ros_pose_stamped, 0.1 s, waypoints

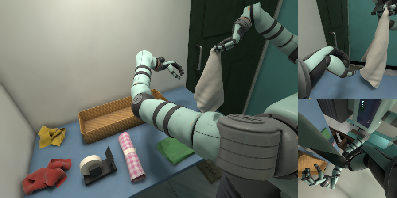R 483 -74 1152, 51 73 -46, -85 49 -17, 0, tips 14 40 102, 18 49 105, 3 43 104. L 585 38 1014, -52 -48 -70, -56 82 -15, 27, tips 13 -19 104, 18 -59 105, 3 -59 105. Base. Camera -23 461 1370, 77 -30 -56, -41 -91 -8
right_pose: {position: {x: 0.4830, y: -0.0739, z: 1.1525}, orientation: {x: -0.466, y: 0.715, z: 0.194, w: 0.483}}
right_gripper: {position: 0.0000}
right_thumb: {thumb_x: 0.0141, thumb_y: 0.0398, thumb_z: 0.1024}
right_index: {index_x: 0.0177, index_y: 0.0494, index_z: 0.1046}
right_middle: {middle_x: 0.0033, middle_y: 0.0431, middle_z: 0.1039}
left_pose: {position: {x: 0.5851, y: 0.0376, z: 1.0139}, orientation: {x: 0.246, y: -0.889, z: 0.177, w: 0.344}}
left_gripper: {position: 0.0275}
left_thumb: {thumb_x: 0.0127, thumb_y: -0.0192, thumb_z: 0.1043}
left_index: {index_x: 0.0175, index_y: -0.0594, index_z: 0.1052}
left_middle: {middle_x: 0.0035, middle_y: -0.0591, middle_z: 0.1049}
base: {forward: 0.0000, left: 0.0000, turn_left: 0.000}

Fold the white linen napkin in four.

right_pose: {position: {x: 0.4829, y: -0.0735, z: 1.1525}, orientation: {x: -0.462, y: 0.718, z: 0.189, w: 0.485}}
right_thumb: {thumb_x: 0.0141, thumb_y: 0.0447, thumb_z: 0.1010}
right_index: {index_x: 0.0174, index_y: 0.0442, index_z: 0.1023}
right_middle: {middle_x: 0.0038, middle_y: 0.0430, middle_z: 0.1040}
left_pose: {position: {x: 0.5851, y: 0.0165, z: 1.0092}, orientation: {x: 0.234, y: -0.892, z: 0.173, w: 0.347}}
left_gripper: {position: 0.0276}
left_thumb: {thumb_x: 0.0128, thumb_y: -0.0189, thumb_z: 0.1043}
left_index: {index_x: 0.0175, index_y: -0.0602, index_z: 0.1059}
left_middle: {middle_x: 0.0034, middle_y: -0.0593, middle_z: 0.1050}
base: {forward: 0.0009, left: -0.0005, turn_left: 0.000}
